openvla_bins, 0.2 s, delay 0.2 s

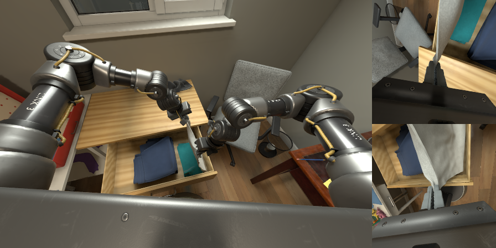R 63 136 592, -36 53 76, 90 0 43, 4. L 1 -34 691, 36 31 88, -90 34 25, 3. Base. Head 3 54. Camera 890, 0 -58 -81

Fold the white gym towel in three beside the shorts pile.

137 120 121 128 128 128 4 136 120 120 125 128 128 10 128 128 128 128 128
